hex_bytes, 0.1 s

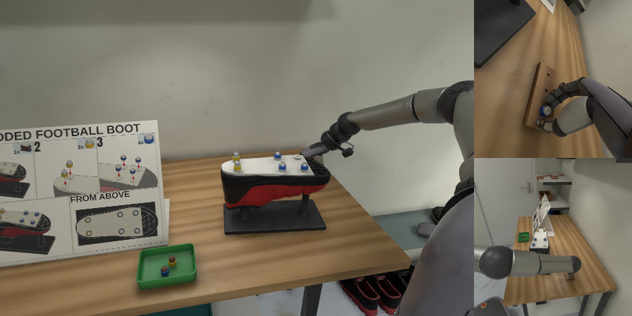R 227 480 798, 0 100 0, -97 0 24, 27, tips 13 20 104, 20 59 105, 5 59 105, -8 34 55. Base. Camera 510, 0 47 89, 100 0 0

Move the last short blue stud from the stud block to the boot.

8037FE809800800800ABF800800800800800800800800800800800800800800800
